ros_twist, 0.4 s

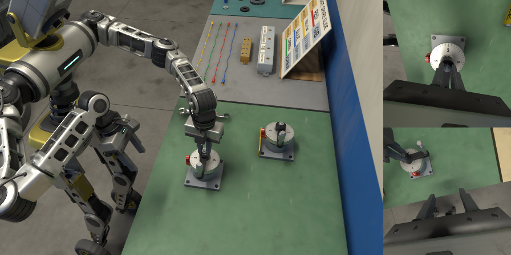R 408 -169 1071, 38 6 -92, 15 -99 0, 58. L 554 -9 988, -1 0 -100, 100 1 -1, 16. Base. Camera 798 -647 1780, -29 64 -71, 93 37 -4

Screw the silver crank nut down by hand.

right_twist: {linear: {x: 0.000, y: 0.000, z: 0.000}, angular: {x: 0.00, y: 0.00, z: 0.00}}
right_gripper: {position: 0.058}
left_twist: {linear: {x: 0.001, y: 0.000, z: 0.000}, angular: {x: 0.00, y: -0.02, z: -0.63}}
left_gripper: {position: 0.000}
cmd_vel: {linear: {x: 0.000, y: 0.000}, angular: {z: 0.000}}
